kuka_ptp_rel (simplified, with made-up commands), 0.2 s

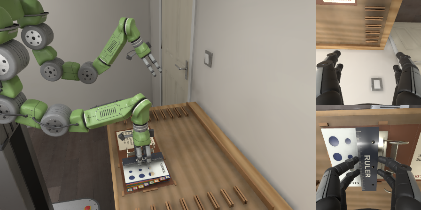R joints 4 -15 67 51 46 -129 -51, 500 -227 67, 0 -1 -100, -6 100 -1, 42, tips 19 -29 146, 18 29 146, -18 29 147, -18 -29 147. L joints -5 12 57 74 114 149 35, 625 167 333, 50 4 -87, -6 100 1, 126, tips 18 75 146, 18 -74 146, -18 -74 147, -18 74 147. Torso joints 795. Base. Camera 427 -989 719, 16 87 -46, 98 -19 -1

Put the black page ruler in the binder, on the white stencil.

R: PTP_REL {A1 0.01, A2 0.23, A3 -0.72, A4 0.01, A5 -0.52, A6 0.81, A7 -0.52}
R: GRIP(27.5)
